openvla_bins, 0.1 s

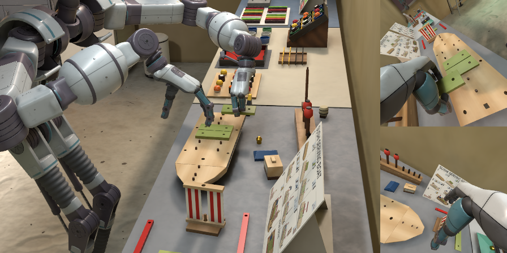R -10 -32 1611, 6 89 45, 94 10 -33, 119, tips 21 -14 152, 30 130 154, 6 130 155. L 191 -58 2064, 9 84 54, 22 -55 81, 27, tips 24 -26 133, 25 -90 135, 9 -56 78. Base. Camera 1000, -6 -89 -45

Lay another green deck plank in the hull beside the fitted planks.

128 128 128 128 128 128 255 128 128 128 128 128 128 128 128 128 116 136 115 129 129 127 25 128 128 128 128 128 128 128 128 128 128 128 128
